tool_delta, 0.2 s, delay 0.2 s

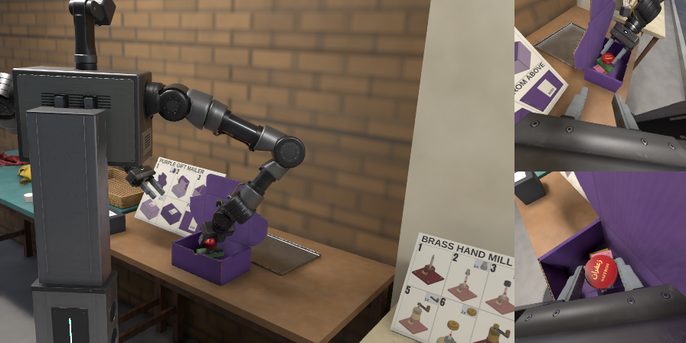R -140 689 1605, -33 72 62, 89 0 47, 57. L -356 561 1731, 72 62 -32, -41 0 -91, 45. Base. Camera 787, 1 25 97, 100 -5 0

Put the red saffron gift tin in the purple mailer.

R488500512500500500492 L500500500 B500500500
